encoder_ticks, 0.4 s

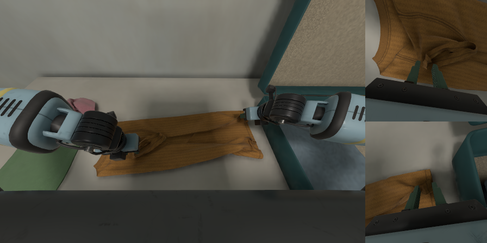R joints 110 63 -100 119 -132 60 -115, 538 -296 51, 54 3 -84, 6 -100 1, 30. L joints 128 48 -117 139 -110 73 -80, 365 193 55, 17 2 -99, 10 -99 0, 30. Torso joints 398. Base. Head 0 54. Camera 190 0 491, 58 0 -81, 0 -100 0
3296,2769,914,3402,548,2734,739,30,3508,2591,711,3631,793,2881,1139,30,398,0,0,2048,2047,2667

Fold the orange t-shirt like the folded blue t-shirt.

3381,2776,956,3456,753,2879,683,31,3580,2641,767,3622,961,2920,1038,30,398,0,0,2048,2047,2666
